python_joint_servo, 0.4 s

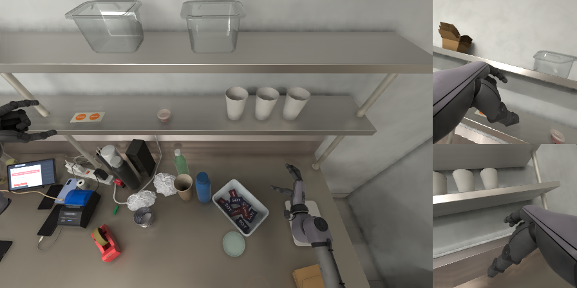R joints 2 17 90 116 -1 -51, 608 -284 271, 80 45 -38, 59 -59 55, 96, tips 15 -12 123, 26 105 124, 5 106 125, -16 106 122, -40 102 103. L joints 0 71 102 6 -6 115, 593 481 635, 75 -55 -37, -66 -54 -52, 51, tips 15 -2 124, 25 -92 126, 5 -43 74, -11 -40 67, -27 -37 60. Torso joints 717. Base. Head 0 52. Camera 236 0 974, 62 0 -78, 0 -100 0
right.servo_j([0.027, 0.289, 1.566, 2.021, -0.009, -0.892])
right.gripper.move(0.096)
right.move_thumb(0.015, -0.012, 0.123)
right.move_index(0.026, 0.105, 0.124)
right.move_middle(0.005, 0.106, 0.125)
right.move_ring(-0.016, 0.106, 0.122)
right.move_little(-0.040, 0.102, 0.103)
left.servo_j([-0.009, 1.234, 1.785, 0.110, -0.100, 2.003])
left.gripper.move(0.051)
left.move_thumb(0.015, -0.002, 0.124)
left.move_index(0.025, -0.092, 0.126)
left.move_middle(0.005, -0.043, 0.074)
left.move_ring(-0.011, -0.040, 0.067)
left.move_little(-0.027, -0.037, 0.060)
torso.move(0.717)
base.move(0.000, 0.000, 0.000)
head.move(0.000, 0.899)

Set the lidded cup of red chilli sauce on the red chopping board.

right.servo_j([0.039, 0.366, 1.506, 2.542, -0.085, -1.351])
left.servo_j([0.016, 1.164, 1.790, 0.082, -0.139, 2.001])
left.move_index(0.024, -0.092, 0.126)
left.move_ring(-0.011, -0.040, 0.066)
left.move_little(-0.027, -0.038, 0.060)
torso.move(0.718)
